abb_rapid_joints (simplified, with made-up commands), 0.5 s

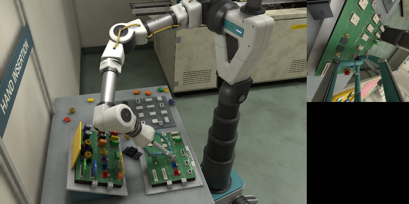R joints 82 9 -114 69 -51 78 64, 374 116 60, -60 15 -78, -75 22 62, 10, tips 0 13 191, 10 4 200, -9 4 200. Torso joints 440. Base. Camera 758 748 892, -35 -71 -61, -89 45 -1
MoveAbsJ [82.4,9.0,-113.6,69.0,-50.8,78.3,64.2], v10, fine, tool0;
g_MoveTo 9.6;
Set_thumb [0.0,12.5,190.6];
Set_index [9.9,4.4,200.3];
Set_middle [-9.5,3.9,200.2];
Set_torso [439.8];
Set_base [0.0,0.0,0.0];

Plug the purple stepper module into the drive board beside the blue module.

MoveAbsJ [89.2,9.0,-116.2,80.9,-60.6,68.6,76.6], v100, fine, tool0;
g_MoveTo 0.0;
Set_thumb [0.0,12.1,190.4];
Set_index [-1.9,2.3,196.5];
Set_middle [2.2,1.9,196.5];
Set_base [0.0,0.1,0.0];
